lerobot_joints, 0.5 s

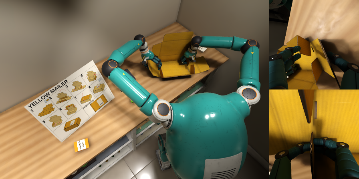R joints 125 61 -91 99 95 -76 -27, 560 -132 8, 11 0 -99, -3 100 0, 0, tips 0 -10 127, 12 5 131, -12 5 129. L joints 135 75 -100 96 -43 75 97, 491 151 87, -26 -41 -88, 47 74 -48, 68, tips 0 41 141, 12 -44 145, -12 -44 145. Torso joints 325. Base. Camera -214 411 976, 52 -9 -85, -17 -98 0
{"right_j1.pos": 125.4, "right_j2.pos": 60.9, "right_j3.pos": -90.7, "right_j4.pos": 99.0, "right_j5.pos": 95.0, "right_j6.pos": -76.1, "right_j7.pos": -26.8, "right_grip.pos": 0, "right_thumb_x.pos": 0.0, "right_thumb_y.pos": -10.4, "right_thumb_z.pos": 127.2, "right_index_x.pos": 11.5, "right_index_y.pos": 4.7, "right_index_z.pos": 130.6, "right_middle_x.pos": -11.5, "right_middle_y.pos": 4.8, "right_middle_z.pos": 129.2, "left_j1.pos": 134.7, "left_j2.pos": 74.9, "left_j3.pos": -100.3, "left_j4.pos": 96.1, "left_j5.pos": -42.8, "left_j6.pos": 75.3, "left_j7.pos": 97.0, "left_grip.pos": 54, "left_thumb_x.pos": 0.0, "left_thumb_y.pos": 40.8, "left_thumb_z.pos": 140.9, "left_index_x.pos": 11.5, "left_index_y.pos": -44.0, "left_index_z.pos": 145.1, "left_middle_x.pos": -11.5, "left_middle_y.pos": -43.9, "left_middle_z.pos": 145.0, "t1.pos": 325.3, "forward.pos": 0.0, "left.pos": 0.0, "turn_left.pos": 0.0}

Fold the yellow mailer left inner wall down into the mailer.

{"right_j1.pos": 124.7, "right_j2.pos": 60.4, "right_j3.pos": -91.2, "right_j4.pos": 98.7, "right_j5.pos": 94.8, "right_j6.pos": -75.7, "right_j7.pos": -27.0, "right_grip.pos": 0, "right_thumb_x.pos": 0.0, "right_thumb_y.pos": 5.5, "right_thumb_z.pos": 117.0, "right_index_x.pos": 11.5, "right_index_y.pos": -9.8, "right_index_z.pos": 120.7, "right_middle_x.pos": -11.5, "right_middle_y.pos": -8.0, "right_middle_z.pos": 121.5, "left_j1.pos": 137.4, "left_j2.pos": 70.3, "left_j3.pos": -98.4, "left_j4.pos": 96.0, "left_j5.pos": -45.6, "left_j6.pos": 81.4, "left_j7.pos": 91.5, "left_grip.pos": 64, "left_thumb_x.pos": 0.0, "left_thumb_y.pos": 50.1, "left_thumb_z.pos": 146.3, "left_index_x.pos": 11.5, "left_index_y.pos": -50.9, "left_index_z.pos": 146.7, "left_middle_x.pos": -11.5, "left_middle_y.pos": -51.3, "left_middle_z.pos": 146.7, "t1.pos": 325.1, "forward.pos": 0.0, "left.pos": 0.0, "turn_left.pos": 0.0}
